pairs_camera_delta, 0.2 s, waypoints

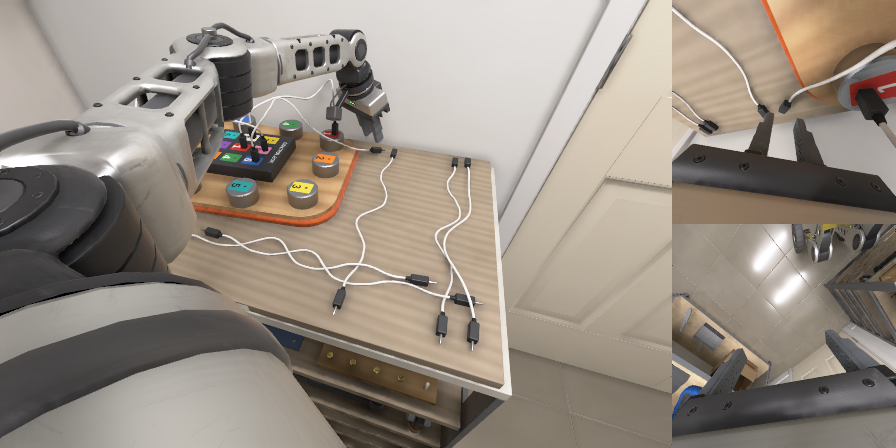R 479 213 -31, 0 73 69, -66 -52 55, 110. L 87 -215 728, 33 49 81, -60 -55 58, 29. Base. Head 49 44. Camera 425, 0 -73 -69

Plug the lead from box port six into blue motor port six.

R: position x=+0 y=+0 z=+0 | L: position x=+7 y=+8 z=+15 rotation rx=+0.5 ry=+1.1 rz=-0.4 | base forward=+0 left=+0 turn_left=+0.0 | head pan=-0.1 tilt=+0.0
